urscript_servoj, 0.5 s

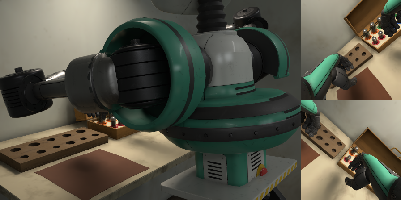R joints -32 124 29 116 77 -36 52, 526 -236 935, -1 1 -100, 98 18 0, 29, tips 15 25 124, 21 68 125, 4 68 125, -12 69 122, -28 71 109. L joints 85 20 -79 104 43 -91 76, 511 -40 936, 1 0 -100, -100 3 -1, 28, tips 15 -25 124, 21 -68 126, 4 -68 125, -12 -69 122, -28 -70 109. Torso joints 226. Base. Camera -298 575 1209, 66 -72 -21, -73 -68 2
servoj([-0.5515, 2.1705, 0.5018, 2.0267, 1.3409, -0.6319, 0.9100]) # right
rq_move(179) # right
set_thumb([0.015, 0.025, 0.124]) # right
set_index([0.021, 0.068, 0.125]) # right
set_middle([0.004, 0.068, 0.125]) # right
set_ring([-0.012, 0.069, 0.122]) # right
set_little([-0.028, 0.071, 0.109]) # right
servoj([1.4872, 0.3522, -1.3754, 1.8131, 0.7467, -1.5914, 1.3332]) # left
rq_move(179) # left
set_thumb([0.015, -0.025, 0.124]) # left
set_index([0.021, -0.068, 0.126]) # left
set_middle([0.004, -0.068, 0.125]) # left
set_ring([-0.012, -0.069, 0.122]) # left
set_little([-0.028, -0.070, 0.109]) # left
set_torso([0.226])
set_base([0.000, 0.000, 0.0000])

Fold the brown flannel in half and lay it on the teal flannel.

servoj([-0.5767, 2.2114, 0.5225, 2.0079, 1.3486, -0.6315, 0.9302]) # right
set_middle([0.004, 0.069, 0.125]) # right
servoj([1.4798, 0.3774, -1.3697, 1.8131, 0.7523, -1.5695, 1.3180]) # left
rq_move(178) # left
set_little([-0.027, -0.070, 0.109]) # left
set_base([-0.014, 0.051, 0.0005])
